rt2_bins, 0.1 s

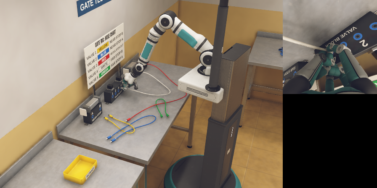R 668 141 915, 57 13 -81, 79 17 59, 20, tips 0 22 111, 10 -15 145, -16 -17 83, 4 -7 128, -9 -15 145. Base. Camera -714 1765 2131, 51 -69 -52, -80 -60 0

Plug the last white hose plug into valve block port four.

0 125 127 127 128 128 128 205 128 128 128 128 128 128 128 128 128 128 128 128 128 128 128 128 128 128
